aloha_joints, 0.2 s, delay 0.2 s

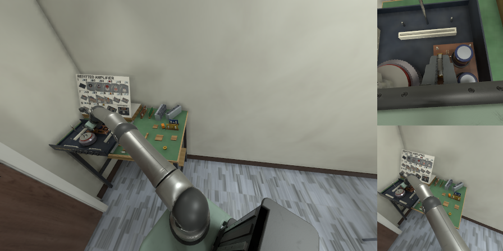R joints 8 76 9 30 24 42 129, 903 6 53, 59 33 -74, 49 -87 0, 9. Torso joints 475. Camera -19 85 688, 43 -57 -70, -80 -60 0
[0.134, 1.330, 0.164, 0.518, 0.412, 0.727, 2.252, 0.08, 0.475]

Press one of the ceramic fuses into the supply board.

[0.125, 1.380, 0.157, 0.449, 0.409, 0.748, 2.264, 0.00, 0.475]
